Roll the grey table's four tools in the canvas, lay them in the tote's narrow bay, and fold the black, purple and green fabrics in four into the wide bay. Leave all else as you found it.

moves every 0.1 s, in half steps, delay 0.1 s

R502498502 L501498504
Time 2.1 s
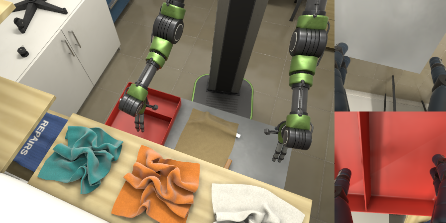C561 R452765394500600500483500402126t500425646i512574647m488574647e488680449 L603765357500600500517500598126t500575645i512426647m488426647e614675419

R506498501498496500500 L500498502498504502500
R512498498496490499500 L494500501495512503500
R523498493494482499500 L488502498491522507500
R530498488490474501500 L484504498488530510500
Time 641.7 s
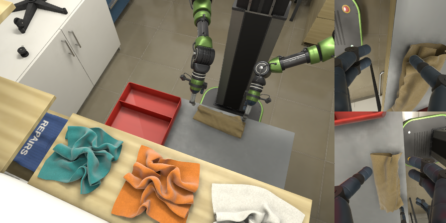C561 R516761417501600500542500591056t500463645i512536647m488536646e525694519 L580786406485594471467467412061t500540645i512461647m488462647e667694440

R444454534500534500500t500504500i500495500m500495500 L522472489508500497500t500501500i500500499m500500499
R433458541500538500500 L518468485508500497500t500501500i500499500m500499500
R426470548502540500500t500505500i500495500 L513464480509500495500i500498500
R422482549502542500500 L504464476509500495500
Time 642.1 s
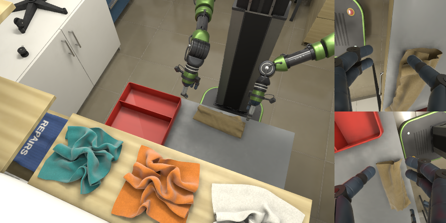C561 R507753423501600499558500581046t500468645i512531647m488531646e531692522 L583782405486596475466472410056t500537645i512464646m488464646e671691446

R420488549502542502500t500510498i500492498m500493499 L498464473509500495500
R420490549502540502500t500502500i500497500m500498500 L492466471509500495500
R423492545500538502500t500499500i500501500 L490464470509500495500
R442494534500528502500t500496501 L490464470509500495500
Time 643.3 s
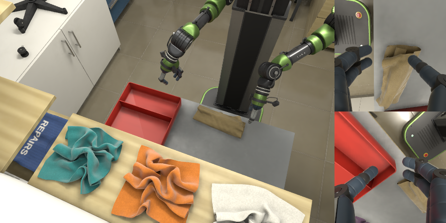C561 R486750435500600500584500554039t500471645i512528646m488528646e549691516 L582770396492599486465484408058t500538645i512463646m488463647e664692460

R453514432500512500500 L499492482507502497500
R433512448500520500500 L499490478507502497500
R417510474500530500500 L499490478507500497500
R407506500500536500500 L501490480507500497500
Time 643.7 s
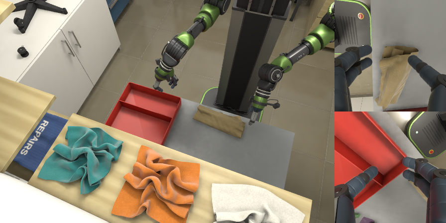C561 R478752425500600500588500548039t500471645i512528646m488528646e542697505 L582769393494599489464488407058t500538645i512463646m488463647e661693462

R403504512500538500500 L503490482507500497500
R402502520500538502500 L503490482507500497500
R402500522500536502500 L501490482507500497500
R405498528502532502500 L501490480507500495500
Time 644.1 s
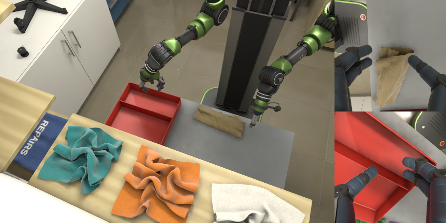C561 R461753426501600500596499528039t500471645i512528646m488528646e538701493 L582767389496600493464492407058t500538645i512463646m488463647e656695463

R406494533502528502500 L501490480507500495500
R408490537502522502500 L501490480507500497500
R412488537500520502500 L501490482507500497500
R428488534500516500500 L502492486505500497500
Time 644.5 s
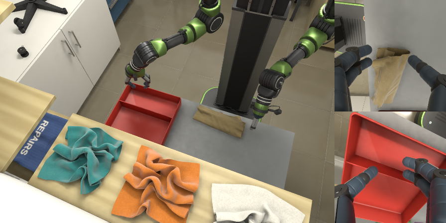C561 R444753432500600500600500510039t500471645i512528646m488528646e531702484 L582766385498600498464497407058t500538645i512463646m488463647e651696462

R448490527500512500500 L501492490
R472494514 L503496494502500498500
R489496506
hold
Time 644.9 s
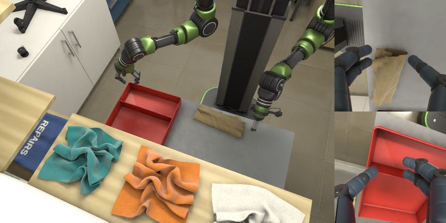C561 R434751437501600500600499502039t500471645i512528646m488528646e525703480 L582764383500600500464500407058t500538645i512463646m488463647e648697461

hold
hold
hold
B500496500
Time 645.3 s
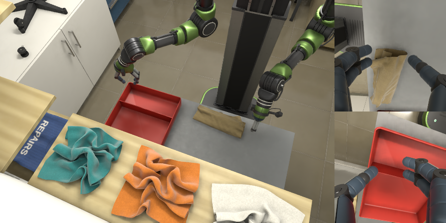C561 R433751437500600500600500502039t500471645i512528646m488528646e525703480 L582764383500600500464500407058t500538645i512463646m488463647e648698461

B500486500
B500471500
R493504505500500500500 L493498505 B500458500
B500450500
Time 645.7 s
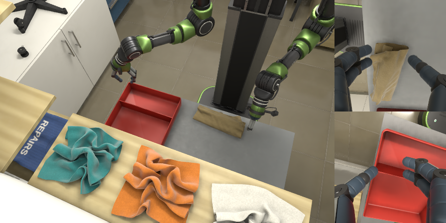C561 R427750439500600500600500502039t500471645i512528646m488528646e520703482 L576765385499600501464500407058t500538645i512463646m488463647e643698463

B500449500
R498500502 B500453501
B500463501
B500477500
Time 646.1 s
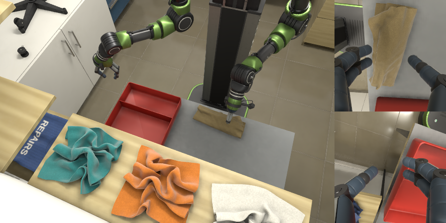C561 R405752448501600500600499502039t500471645i512528646m488528646e500703490 L554764394501600500464500407058t500538645i512463646m488463647e623698471

hold
hold
hold
hold
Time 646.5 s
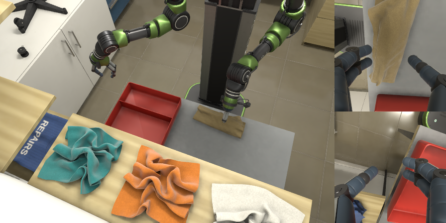C561 R403751448500600500600500502039t500471645i512528646m488528646e495702492 L552765395500600500464500407058t500538645i512463646m488463647e617697473

hold
hold
hold
hold
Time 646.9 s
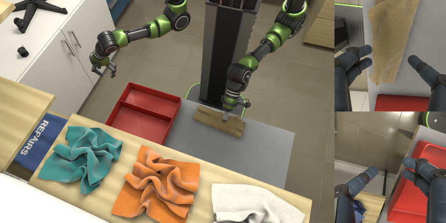C561 R403751448500600500600500502039t500471645i512528646m488528646e495703492 L551764395500600500464500407058t500538645i512463646m488463647e618698473

hold
L506508501498502502500t500498500i500502500m500502500
L505516505498506502500t500497500
L505526507496510501500t500491499i500507499m500507499
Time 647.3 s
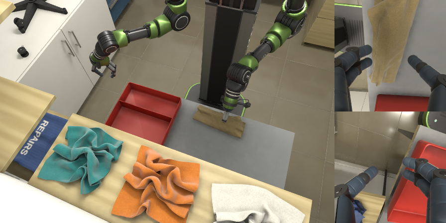C561 R403751448500600500600500502039t500471645i512528646m488528646e495703492 L552765395500600500463500407057t500537645i512463646m488463647e618697473

L505532509494512501500t500497500i500502500m500502500
L505536509494512501500t500491498i500507499m500508499
L505538509494512501500t500503501i500499501m500499501
L503540505
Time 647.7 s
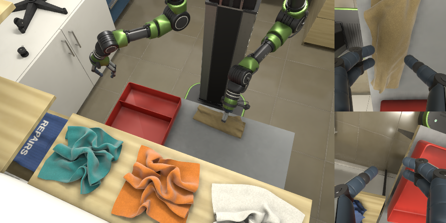C561 R403751448500600500600500502039t500471645i512528646m488528646e495703492 L552771396499600497457497410044t500530644i512469646m488469646e619697474

L503540505498506502500
L502540502m500498500
L502538502t500501500
L502532502
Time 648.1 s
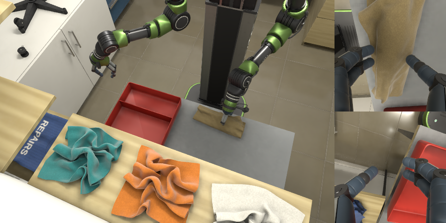C561 R403751448500600500600500502039t500471645i512528646m488528646e495703492 L553778397498600496454495412051t500535646i512467647m488466647e619697474

L502522502
L502512502
hold
hold
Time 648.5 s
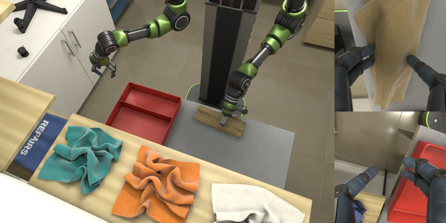C561 R403751448500600500600500502039t500471645i512528646m488528646e495703492 L553782397498600495454495411052t500535646i512467647m488466647e618697473

Lt500497500i500502500m500503500
Lt500493499i500506499m500506499
Lt500485497i500511498m500511498
Lt500482495i500515497m500514497
hold
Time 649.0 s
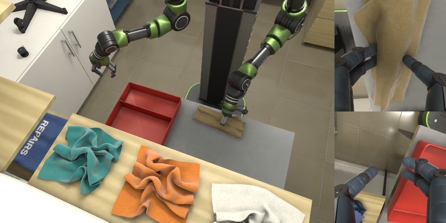C561 R403751448500600500600500502039t500471645i512528646m488528646e495703492 L553782397498600495454495411035t500525644i512474646m488473646e618697473

Lt500494499i500507499m500507499
Lm500504500
Lt500500501i500501500m500502500
Lt500506503i500498502m500499502
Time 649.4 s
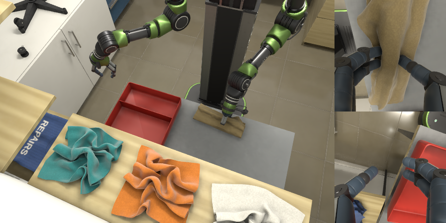C561 R403751448500600500600500502039t500471645i512528646m488528646e495703492 L553782397498600495454495411023t500520643i512480645m488479645e618697473

Lt500499501i500501501m500501501
Lt500492498i500506499m500506499
Lt500487495i500510497m500510497
Lt500487496i500510497m500510497
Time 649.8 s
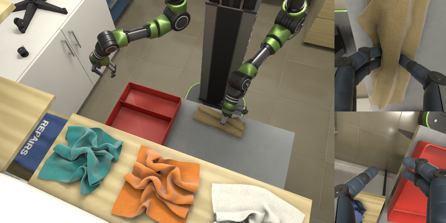C561 R403751448500600500600500502039t500471645i512528646m488528646e495703492 L553782397498600495454495411023t500520644i512481646m488479646e618697473

Lt500484494i500513496m500513496
Lm500514496
Lt500484494
Li500514495
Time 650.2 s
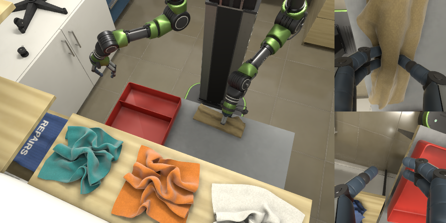C561 R403751448500600500600500502039t500471645i512528646m488528646e495703492 L553782397498600495454495412022t500519644i512480646m488479646e618697473

hold
Lm500514495
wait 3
L502498500
L500496498
L499494496
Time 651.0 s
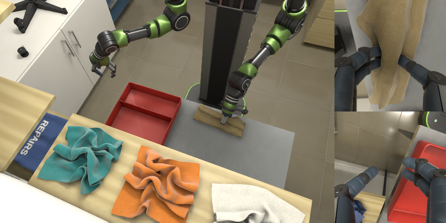C561 R403751448500600500600500502039t500471645i512528646m488528646e495703492 L553782397498600495454495412022t500519644i512480646m488479646e618697473

L497492493502500500500
L497490493
L497488493502500498500
L497490493502500498500
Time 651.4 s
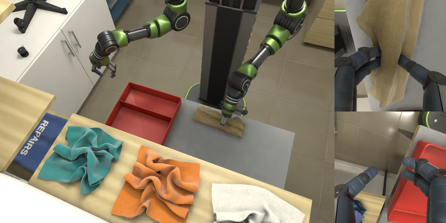C561 R403751448500600500600500502039t500471645i512528646m488528646e495703492 L552781396498600496454496411022t500519644i512480646m488479646e617698473

L497490493502500498500
L497490493504500499500
L497490493
L497490493
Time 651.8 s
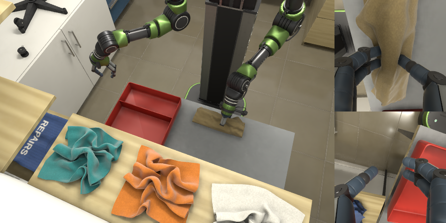C561 R403751448500600500600500502039t500471645i512528646m488528646e495703492 L551779394499600498454498411022t500519644i512480646m488479646e616698472

L499490494502500500500
L499488496
L499488496502500500500
L499486496
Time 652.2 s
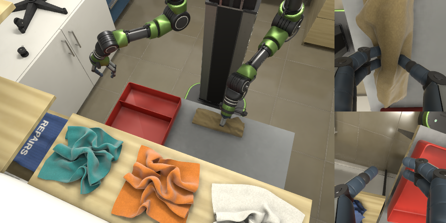C561 R403751448500600500600500502039t500471645i512528646m488528646e495703492 L551778393499600500454499411022t500519644i512480646m488480646e615699471

L500486498
L500486500
L502486500
L500488500
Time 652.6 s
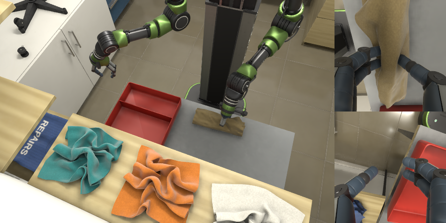C561 R403751448500600500600500502039t500471645i512528646m488528646e495703492 L551776393500600500454500411022t500519644i512480646m488480646e614699471

hold
L500494502
hold
hold
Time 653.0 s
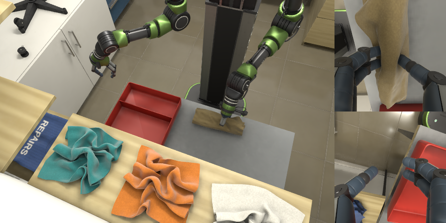C561 R403751448500600500600500502039t500471645i512528646m488528646e495703492 L551775392500600500454500411022t500519644i512480646m488480646e614699471

hold
hold
hold
L502498500
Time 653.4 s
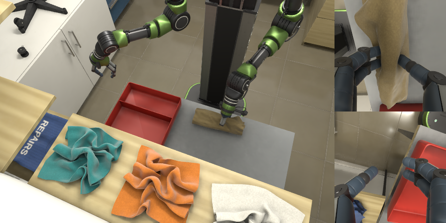C561 R403751448500600500600500502039t500471645i512528646m488528646e495703492 L551775392500600500453500411022t500519644i512480646m488480646e614699471

hold
hold
hold
hold
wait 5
